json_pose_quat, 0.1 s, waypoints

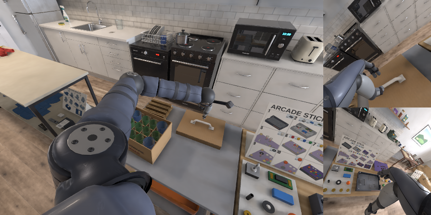R 451 -217 1270, 0 0 -100, 100 0 0, 96, tips 15 -12 123, 21 106 124, 4 106 125, -13 107 122, -28 104 102. L 619 370 929, 0 0 -100, -88 -48 0, 32, tips 15 -23 124, 23 -70 125, 6 -70 125, -10 -40 66, -21 -39 60. Base. Head 54 42. Camera 99 68 1474, 43 60 -67, 81 -58 0
{"right": {"position": [0.451, -0.217, 1.270], "rotation": [0.000, -0.707, -0.707, 0.000], "gripper": 0.096, "thumb": [0.015, -0.012, 0.123], "index": [0.021, 0.106, 0.124], "middle": [0.004, 0.106, 0.125], "ring": [-0.013, 0.107, 0.122], "little": [-0.028, 0.104, 0.102]}, "left": {"position": [0.619, 0.370, 0.929], "rotation": [0.001, 0.861, -0.508, 0.002], "gripper": 0.032, "thumb": [0.015, -0.023, 0.124], "index": [0.023, -0.070, 0.125], "middle": [0.006, -0.070, 0.125], "ring": [-0.010, -0.040, 0.066], "little": [-0.021, -0.039, 0.060]}, "base": [0.000, 0.000, 0.000], "head": [0.948, 0.733]}

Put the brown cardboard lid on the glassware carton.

{"right": {"position": [0.451, -0.218, 1.271]}, "left": {"position": [0.620, 0.370, 0.909], "thumb": [0.015, -0.024, 0.124], "little": [-0.021, -0.039, 0.059]}, "base": [0.000, 0.000, 0.001], "head": [0.931, 0.733]}
